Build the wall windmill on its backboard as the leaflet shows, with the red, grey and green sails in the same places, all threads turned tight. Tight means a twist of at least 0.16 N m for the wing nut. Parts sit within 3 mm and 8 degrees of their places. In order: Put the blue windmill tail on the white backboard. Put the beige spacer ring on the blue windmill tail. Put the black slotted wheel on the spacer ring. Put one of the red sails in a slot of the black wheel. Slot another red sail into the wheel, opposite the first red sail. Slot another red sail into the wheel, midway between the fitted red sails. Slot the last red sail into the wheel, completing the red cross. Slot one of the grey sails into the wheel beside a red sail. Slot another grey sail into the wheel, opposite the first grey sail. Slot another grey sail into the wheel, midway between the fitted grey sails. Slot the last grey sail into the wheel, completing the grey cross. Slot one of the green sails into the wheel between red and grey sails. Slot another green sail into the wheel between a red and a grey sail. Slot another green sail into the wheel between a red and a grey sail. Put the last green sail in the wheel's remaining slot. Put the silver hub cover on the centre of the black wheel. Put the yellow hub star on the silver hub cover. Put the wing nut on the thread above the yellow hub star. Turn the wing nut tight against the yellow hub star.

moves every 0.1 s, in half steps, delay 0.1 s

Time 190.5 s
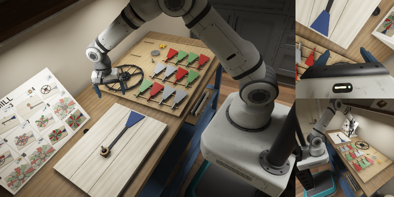C544 R442656432500600499400500503100e517548405

R508498606502534501500
R508500606501536498500
R509500605500536500500
R509504605502534501500
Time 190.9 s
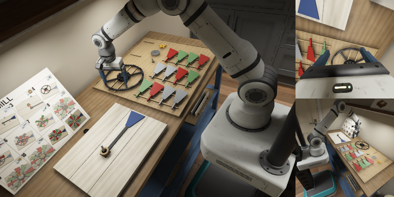C544 R444656455500600499404500529100e516553416

R509506605502534501500
R508518602500532500500
R508532597500528500500
R506550579501518498500
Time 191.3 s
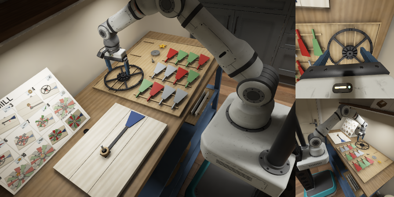C544 R445660474500600499412500548100e515561428

R506560556
R503556530502500501500
R501542512
R499520502
